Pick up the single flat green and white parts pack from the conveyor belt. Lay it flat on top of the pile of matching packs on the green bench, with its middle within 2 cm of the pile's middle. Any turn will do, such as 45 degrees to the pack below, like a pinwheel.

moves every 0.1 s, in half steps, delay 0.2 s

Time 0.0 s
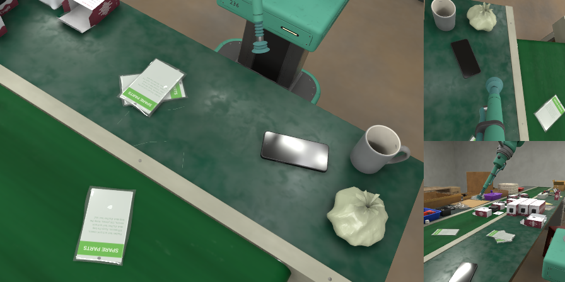C560 R533638377521584450457462418040e562535491

hold
R490502492
R477508481500500502500
R461516467500502506500
R447522453500504512500
R436530444503506520500
R430536440503506526500
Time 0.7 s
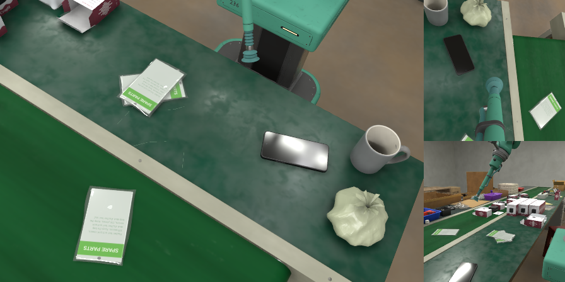C560 R525641370516585450458461418040e557535483

R428538440501508530500
R428542440501510532500
R432544440501508532500
R432546440501508528500
R432548442503506520500
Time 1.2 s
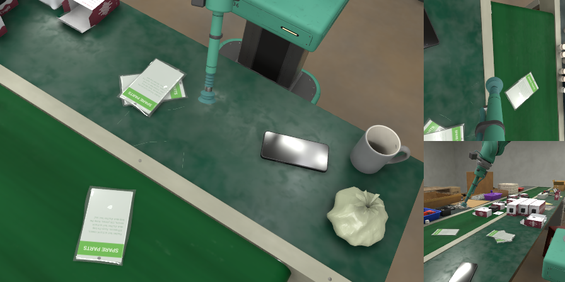C560 R505653354490588453464453419040e549538465

R432550442504504512500
R437550446508502504500
R443546453514502500500
R449544457516502496500
R455542461516500494500
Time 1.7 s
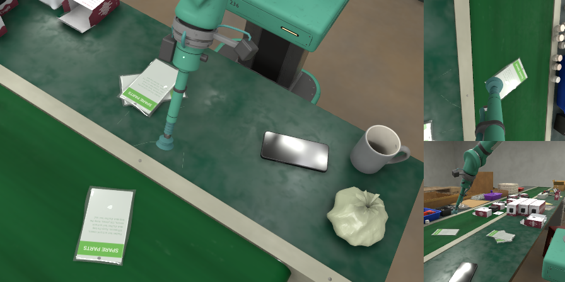C560 R486668337482591463465459416040e538547442

R457542465518500494500
R459540467518500494500
R463540469516500494500
R465538471516500494500
R465538471514500494500
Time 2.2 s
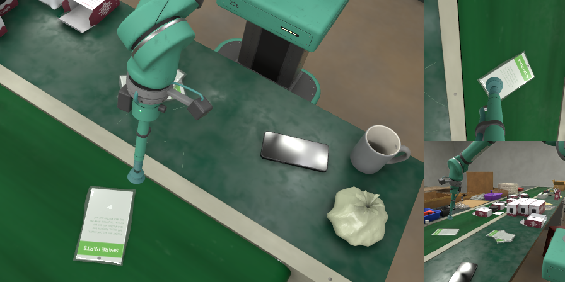C560 R475680327489597480463477410040e525563422

R467542473512500494500
R469544475510500494500
R471544475510500494500
R475540479506500496500
R482534484502500500500
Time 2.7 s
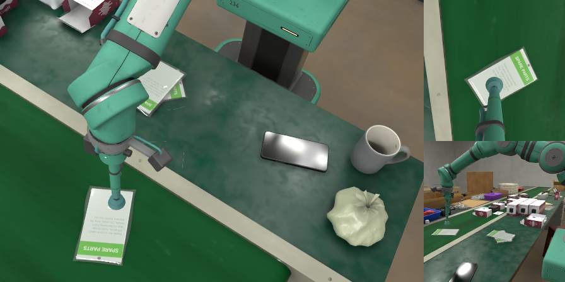C560 R466692319496600492462491408040e515585407

R490516492
R498504500500500500500
hold
hold
hold
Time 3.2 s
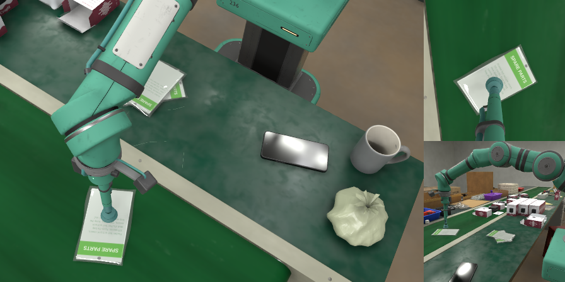C560 R464696318496600493462492408040e513593404

hold
R500494502
hold
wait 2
R490508498502500500500
R482522492504500498460
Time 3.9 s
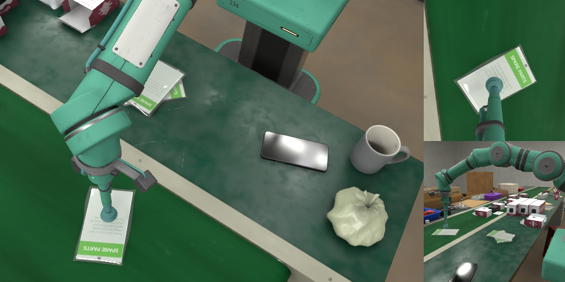C560 R464696318496600492462491408040e513592404

R484534492506500496500
R492534496506500496500
R496528500
R498520500
R500514502
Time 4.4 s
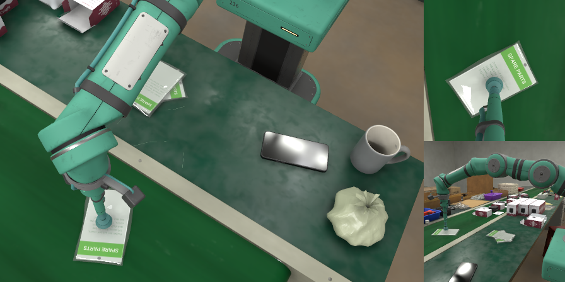C560 R461704316499600497461497408000e509607400

R502516502
hold
R500516502
hold
hold
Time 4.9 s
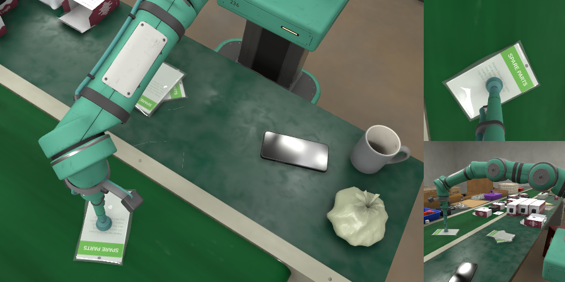C560 R461705316498600497461497408000e509609399

R500500502
R502482504
R502454512
R505430526
R507438544
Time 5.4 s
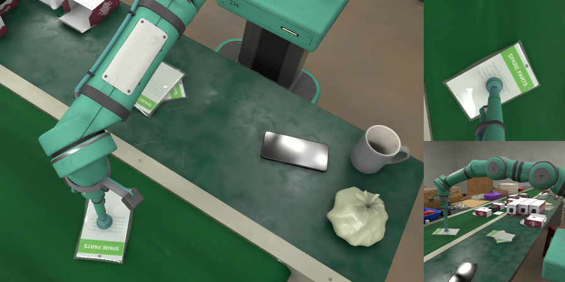C560 R461701317498600497461496408000e510603401

R511456556
R512466562504500498500
R514472570
R514478578
R516482588504500498500
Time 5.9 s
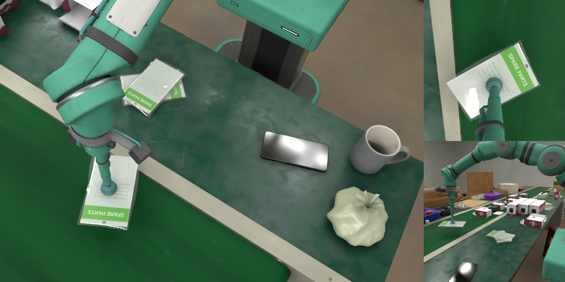C560 R465689333499600497461497408000e513580412

R519488596
R519494600504500498500
R519498602
R519504602504500498500
R519506600
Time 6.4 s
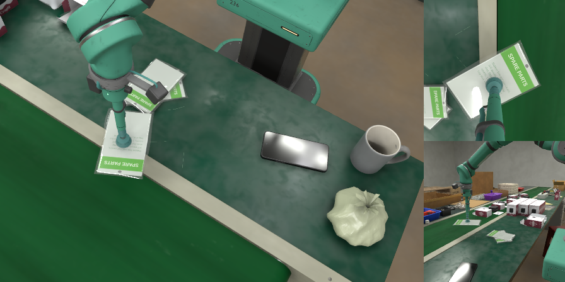C560 R470686359499600498461498408000e519561429

R518508594
R516510590
R514512574
R509510554
R505506530
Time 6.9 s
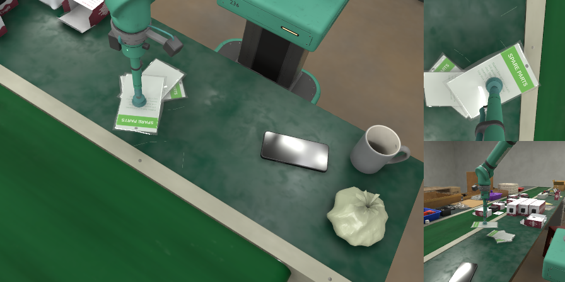C560 R475688385500600499461499408000e523552443

R500500510502500500500
R500500500
hold
hold
hold
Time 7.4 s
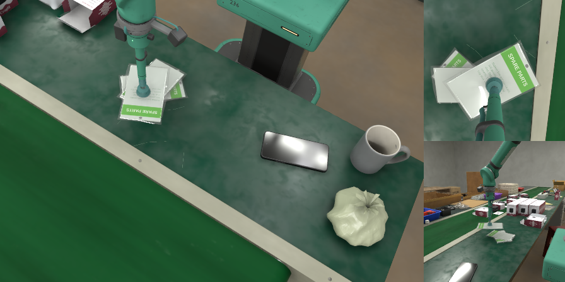C560 R476689389500600500461500408000e524551444

R498500498
R496502496
hold
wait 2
R502506518
R507512538
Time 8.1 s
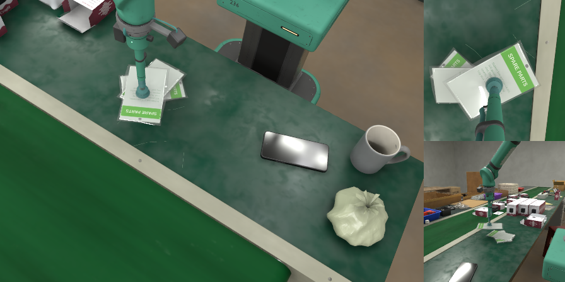C560 R475689388500600500461500408000e524551444

R509518552
R509522556
R509530556
R507534548
R505534532
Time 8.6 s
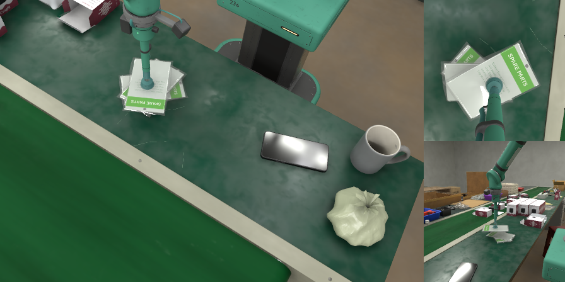C560 R478695402500600499461500408000e525550450

R502532516
R500526506
R498518500
hold
hold
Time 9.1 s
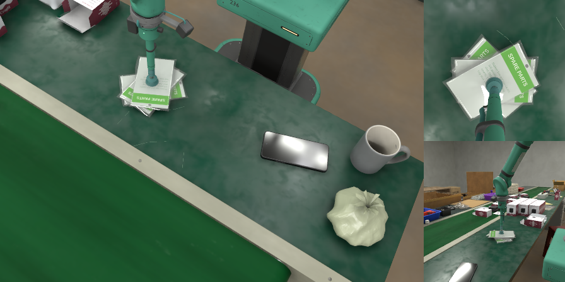C560 R479702406500600500461499408000e523552449

R500504500502500500530
hold
R500502500
hold
R500498500
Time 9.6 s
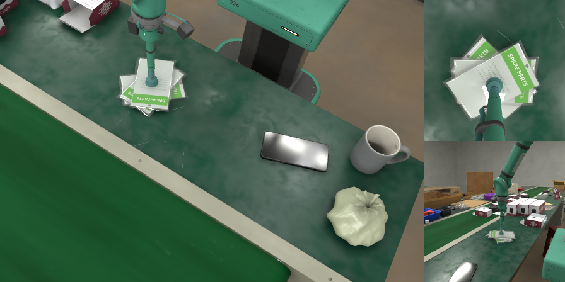C560 R479702406499600500461499408000e523552449

R500492500
R500480500498500502500
R500466500494500504500
R500446500488500512500
R500432500480500519500
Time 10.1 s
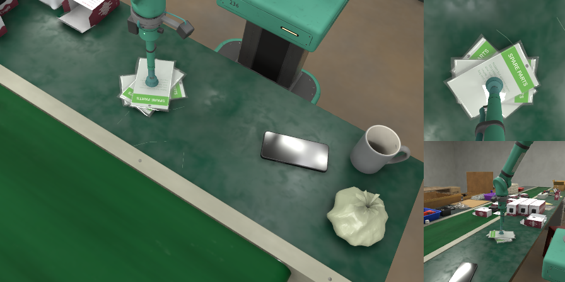C560 R479700406499600499461498408040e525549452

R500428502477500523500
R500430502477500525500
R500438500480500519500
R500452500486500512500
R498474500494500506500
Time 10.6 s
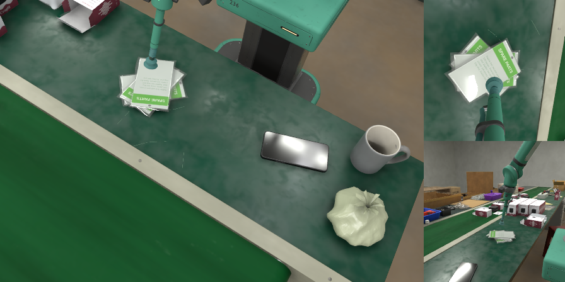C560 R479682406480596480464474410040e544540470

hold
R500500500
hold
hold
hold
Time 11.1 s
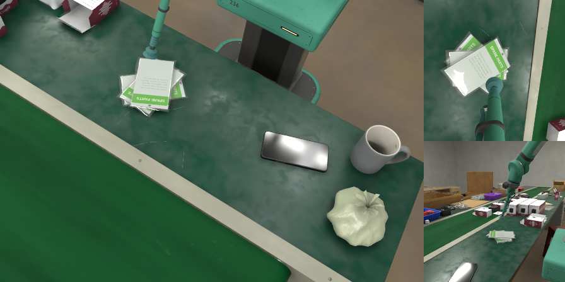C560 R479677406476594476466468412040e547539473

hold
hold
hold
hold
hold
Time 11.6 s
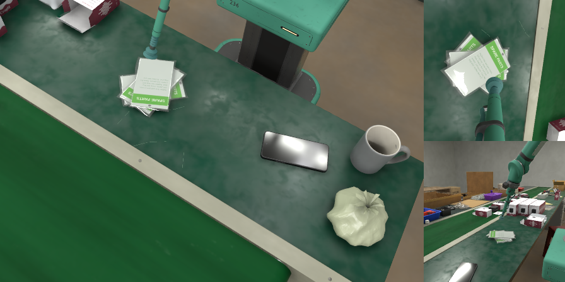C560 R479677406476594476465469412040e547539473

hold
hold
hold
hold
hold
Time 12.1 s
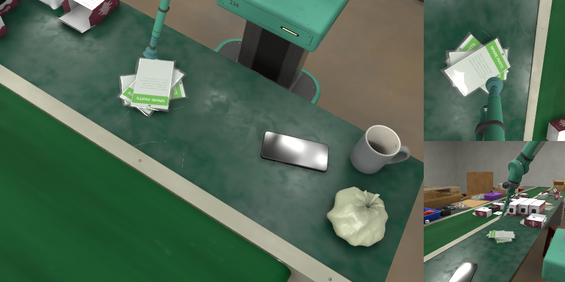C560 R479677406476594476465469412040e547539473

done
